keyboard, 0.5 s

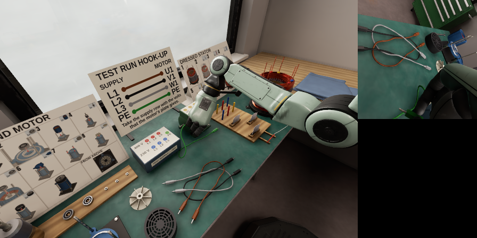R 42 478 487, -26 93 25, -41 13 -90, 0, tips 22 42 129, 25 66 131, 8 53 80, -13 50 71. Camera 1362, -4 65 76, 100 7 0

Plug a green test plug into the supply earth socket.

> a40 r20 s2 i10 e14 j9 thumb 0 1 -1 index 0 -1 -1 middle 0 1 -3 ring 0 1 -2
